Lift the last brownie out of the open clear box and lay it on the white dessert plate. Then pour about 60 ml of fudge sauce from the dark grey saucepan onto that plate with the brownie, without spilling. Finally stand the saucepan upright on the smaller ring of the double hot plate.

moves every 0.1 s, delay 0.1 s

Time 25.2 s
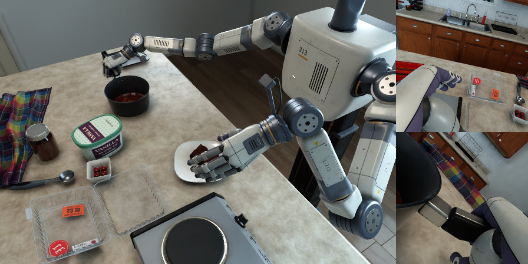C544 R393691537462592486425461446000t511522623i519535573m505538568r490535563l483525591e508655544 L503628366435565540559510580096t515512623i521394624m504394625r487393622l472396602e597666345

R503450500m501502494r501502494
R503449500m501501493r501502493
R502455500
R502463500
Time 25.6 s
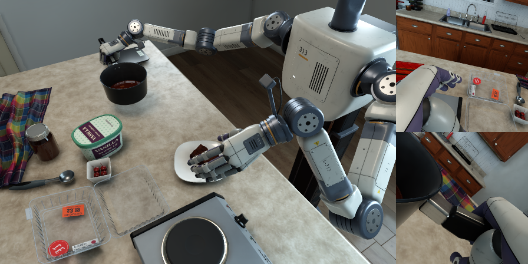C544 R394674537462591486425461446000t511522623i519536572m506538567r491534562l483525591e508651548 L504628365435565540559510580096t515512623i521394624m504394625r487393622l472396602e597666345

R502471499
R502479500
R502486500
R502492500496500497500
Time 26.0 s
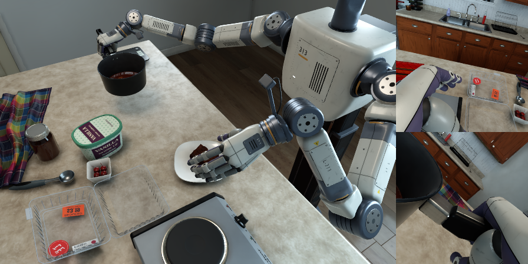C544 R394665537462591486425461446000t511522623i520536572m506538567r491534562l483525591e508647550 L504628365435565540559510580096t515512623i521394624m504394625r487393622l472396602e597666345

R501496500496500496500
hold
R502497499497500497500
R503497499497500497500
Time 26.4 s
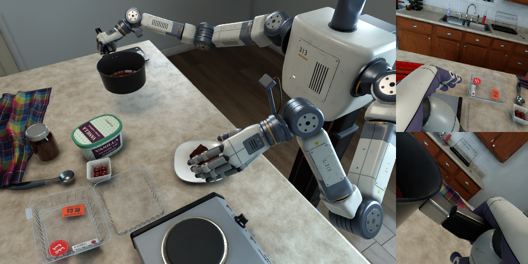C544 R393664537463592485425461447000t511522623i520536572m506538567r491534562l483525591e507646549 L504628365435565540559510580096t515512623i521394624m504394625r487393622l472396602e597666345

hold
hold
hold
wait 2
R503496499
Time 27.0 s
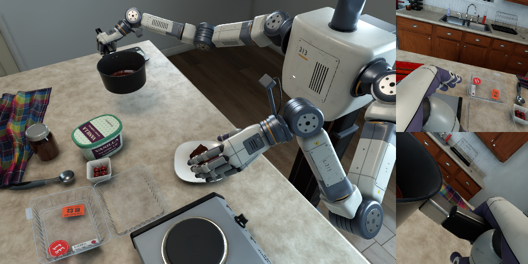C544 R394664537464592485425461447000t511522623i520536572m506538567r491534562l483525591e507646549 L504628365435565540559510580096t515512623i521394624m504394625r487393622l472396602e597666345

hold
R503496500497500497500
hold
R502497500
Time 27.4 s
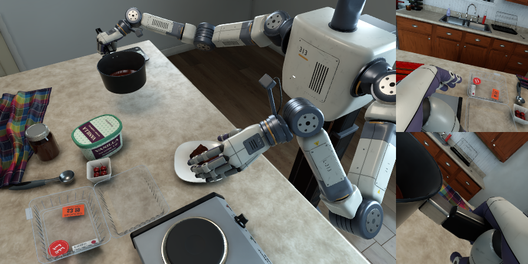C544 R394664537464592484424462447000t511522623i520536572m506538567r491534562l483525591e507646549 L504628365435565540559510580096t515512623i521394624m504394625r487393622l472396602e597666345

R502497498497500498500
R504497493e505502504
R507496485497499499500e507505505
R511496473497497499500e509509505
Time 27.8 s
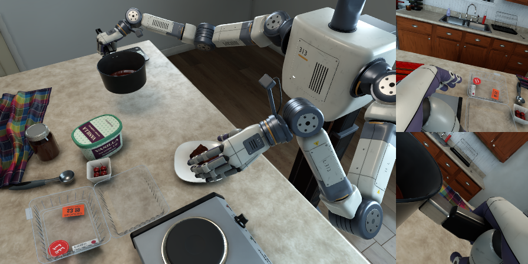C544 R394664535464592484425461447000t511522623i520536572m506538567r491534562l483525591e507646550 L504628366435565540559510580096t515512623i521394624m504394625r487393622l472396602e597666345

R514495462497496500500e510511502
R517496452497495500500e510513501
R519496445497494501500
R520495440496494501500
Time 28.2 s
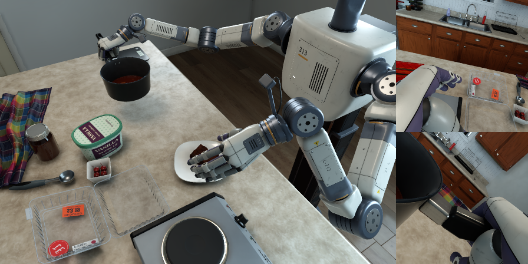C544 R399663520462591482429459443000t511522623i520536572m506537567r491534562l483525591e511650552 L504628366435565540559510580096t515512623i521394624m504394625r487393622l472396602e597666345

R521496440496494500500
R521495440496494500500
R521496440496493501500
R520496441497493501500
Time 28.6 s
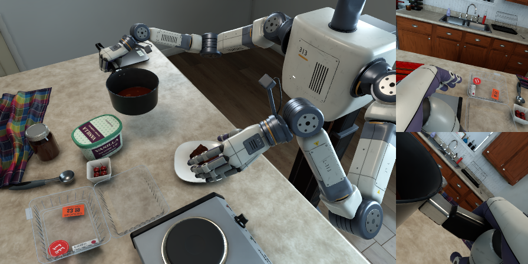C544 R406663497460589477435455439000t511522623i519535572m506537567r491534562l483525591e513656550 L504628365435565540559510580096t515512623i521394624m504394625r487393622l472396602e597666345

R521496440497493500500
R520495441497494500500
R520496440496494500500
R520496440496494500500
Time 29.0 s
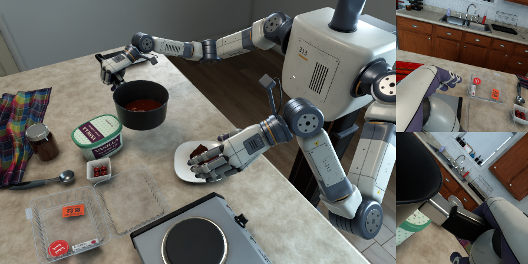C544 R413662474458587473443452434000t511522623i519535572m506537567r491534562l483525591e512661544 L504628365435565540559510580096t515512623i521394624m504394625r487393622l472396602e597666345

R520496440497493500500
R521496440497493501500
R521495440497494501500
R520495441497494501500
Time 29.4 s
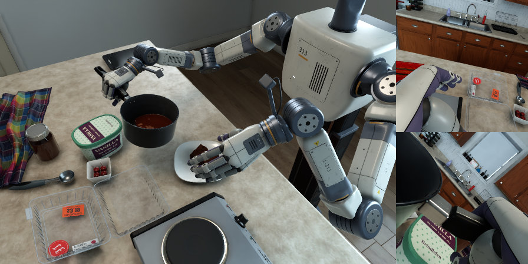C544 R420662451457584468451448430000t511522623i519535572m506537566r491534562l483525591e509665533 L504628365435565540559510580096t515512623i521394624m504394625r487393622l472396602e597666345

R520494441497494501500
R522492443496494503500
R522488446495494507500
R520483460492496512500
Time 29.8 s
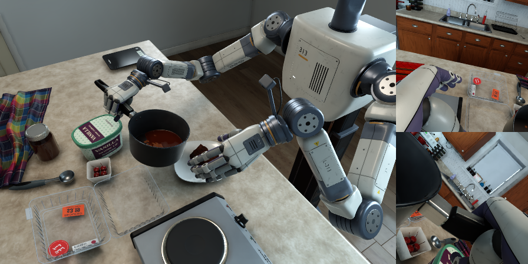C544 R427660428454580463461443428000t511522623i519535572m506537566r491534562l483525591e508669521 L504628365435565540559510580096t515512623i521394624m504394625r487393622l472396602e597666345

R516479477491498515500
R512478493490499516500m499504498r498503498
R510478502489499516500r497503498
R510480506489500515500t499501500r497504498
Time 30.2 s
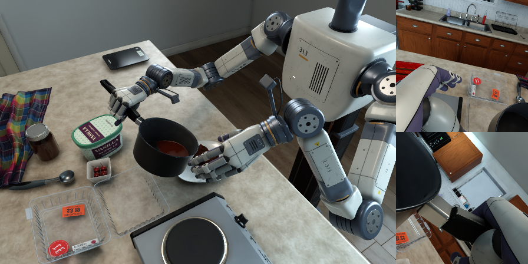C544 R432652419438563454478429433000t511522623i519535571m505538567r490534562l483525591e511674516 L504628365435565540559510580096t515512623i521394624m504394625r487393622l472396602e597666345

R512483507490500514500r498503497
R514484506491500514500m500503496r500503496
R515487507491500513500m500502494r502502494
R515489507491500512500
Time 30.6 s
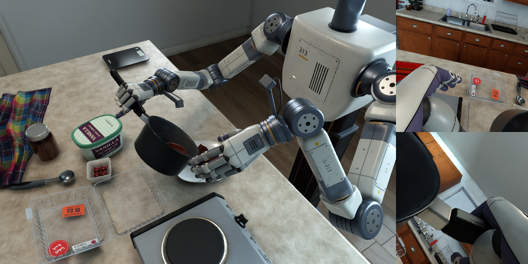C544 R436646421426542448496419441000t510522623i519535571m505539567r489535563l483526591e516678520 L504628365435565540559510580096t515512623i521394624m504394625r487393622l472396602e597666345

R513490507492500510500m501502496r501503495
R510492505494500507500m501503496r501502495
R507493503495500504500m501503496r501502494
R504496501497500501500m501502495r501502493
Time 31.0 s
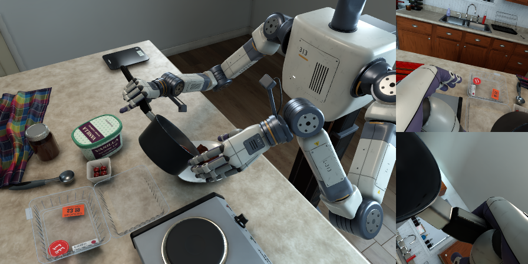C544 R440642423420525445509415448000t510522623i519535571m506539566r490535562l483526591e521681523 L504628365435565540559510580096t515512623i521394624m504394625r487393622l472396602e597666345

hold
Rm500502495r501501493
hold
hold
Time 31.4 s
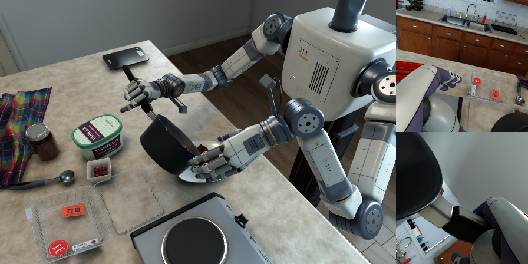C544 R441642423420523445511415448000t510522623i520536570m506538565r491535561l483526591e521681523 L504628365435565540559510580096t515512623i521394624m504394625r487393622l472396602e597666345

hold
hold
R500498501
hold
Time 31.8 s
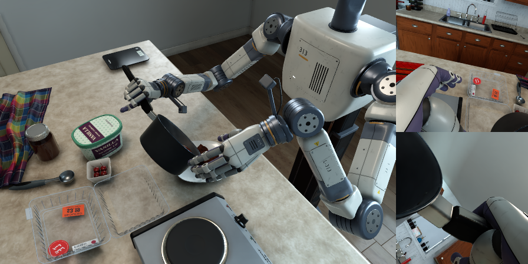C544 R441642423420523445511415448000t510522623i520536570m506538565r491535561l483526591e521681523 L504628365435565540559510580096t515512623i521394624m504394625r487393622l472396602e597666345

R500498501500500497500
R501498501
hold
hold
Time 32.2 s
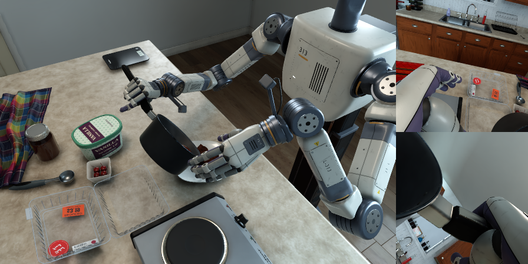C544 R440641423420523445511416447000t510522623i520536570m506538565r491535561l483526591e521681524 L504628365435565540559510580096t515512623i521394624m504394625r487393622l472396602e597666345

R502499501497502498500
R503500502495504499500
R506501504493506500500
R507501505492508502500
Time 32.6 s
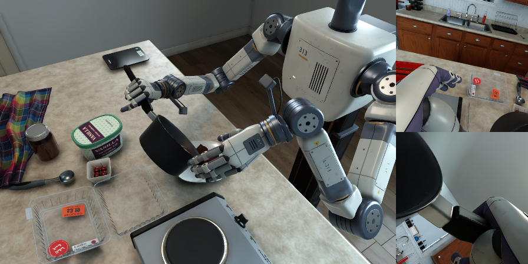C544 R441642424418521447511414450000t510522623i520536570m506538565r491535561l483526591e523683522 L504628365435565540559510580096t515512623i521394624m504394625r487393622l472396602e597666345

R510502507491508504500
R512502508491507506500
R516500509491505508500
R519498509491502510500
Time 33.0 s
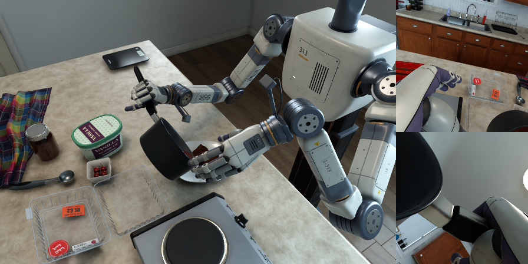C544 R444643426412508454515411457001t510522623i520536570m506538565r491535561l483526591e534691515 L504628365435565540559510580096t515512623i521394624m504394625r487393622l472396602e597666345

R519497509492501510500m499504498r498503498
R518497509493500509500m498504499e507500513
R514497507494500506500m498504499r497504499e505500510
R510497505495500504500m499504498r498503497e503500505
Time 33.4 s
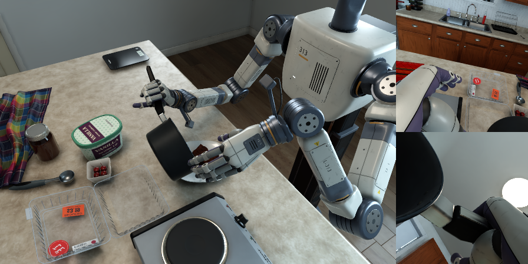C544 R451641430411491455528411463002t510521623i520536569m505540566r490536562l483526592e539693518 L504628365435565540559510580096t515512623i521394624m504394625r487393622l472396602e597666345

Rm500503496r500503496e504503498
Rm501502494r501502494e503502496
Re503502495
Re503502495
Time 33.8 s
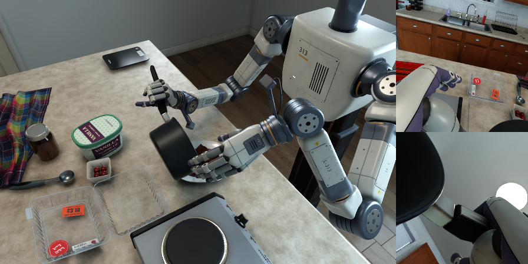C544 R453641431412486455532412465003t510521623i520536569m505541565r490537562l483527592e539693520 L504628365435565540559510580096t515512623i521394624m504394625r487393622l472396602e597666345

R501498501497500499500m501498499r501502495e503502495
Rr501502494e503502495
Rm502497498r501502493e503502495
Rr501501492e503502495
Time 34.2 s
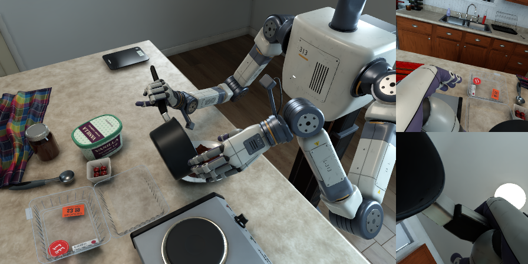C544 R453641431412485455533412466002t510521623i520536569m506540565r490536561l484526592e539693520 L504628365435565540559510580096t515512623i521394624m504394625r487393622l472396602e597666345

Rm501500496e503502496
Rm499502496r500501492e503502496
Re503502496
Re503502496
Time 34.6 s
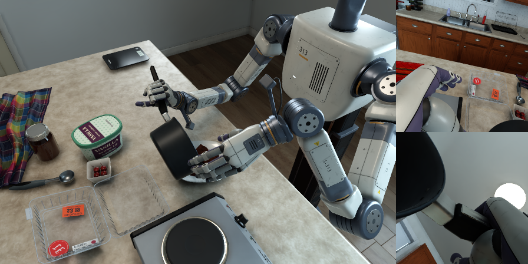C544 R453641431412485455532412466001t510521623i520536569m506539564r491536560l484526592e539693520 L504628365435565540559510580096t515512623i521394624m504394625r487393622l472396602e597666345

Rm499503501r499503498e503502496
Rm499504501r499504498e503503496
Rm499505501r499504498e503503495
Rm499503499e503502495
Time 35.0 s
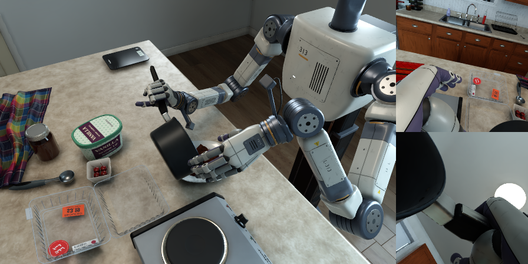C544 R453641431412485455532412466003t510521623i520536569m505541565r490537562l483526592e539693520 L504628365435565540559510580096t515512623i521394624m504394625r487393622l472396602e597666345

Rm500501497r500502495e503502496
Rm501498495r500502493e503502496
Re503502496
Rm501497499r500501496e503502496
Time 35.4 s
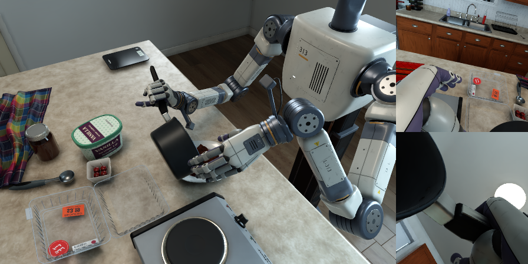C544 R453641431412485455532412466003t510521623i520536569m505542564r490537561l483526592e539693520 L504628365435565540559510580096t515512623i521394624m504394625r487393622l472396602e597666345

Rm501497499r500502495e503502496
Rm501497499e503502496
Rm500498498r500502494e503502495
R500499499m500500497e503502495
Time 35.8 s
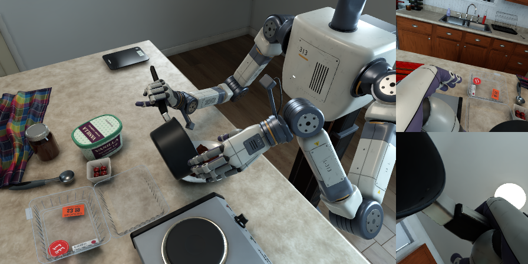C544 R453641431412485455532412466001t510521623i520536569m506538565r490536561l484526592e539693520 L504628365435565540559510580096t515512623i521394624m504394625r487393622l472396602e597666345

R497499498500500496500m499503497r501502493e502502494
R493499496501500493500e500502492
R486499494503500488500e496501488
R481499491504500485500m500502500r499503497e493500484
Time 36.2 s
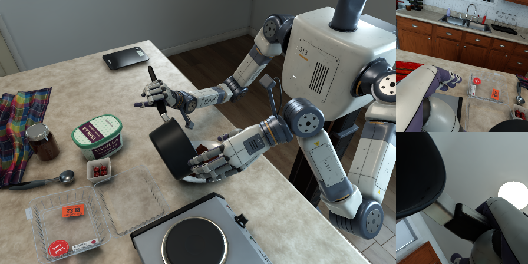C544 R451641430411490455529411464002t510521623i520536569m505539564r491536561l483526592e539693519 L504628365435565540559510580096t515512623i521394624m504394625r487393622l472396602e597666345

R477499489505500482500m500503500e491499479
R477499489506500481500m500504500r498503496e490498475
R478499488507499480500m500503499r499502495e490498472
R474500489508500476500m500502497r499502494e487496466
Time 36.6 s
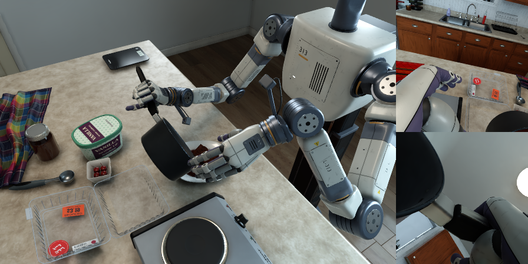C544 R444642426412507454516411457003t510521623i520536569m505541566r489537561l483526592e535691515 L504628365435565540559510580096t515512623i521394624m504394625r487393622l472396602e597666345

R474499493507502476500m500500496r500502493e486494468
R484501493505500481500e489494475
R490500495504499486500m500498497r501503496e491495481
R494499497502500490500m501497497r502503496e494496486
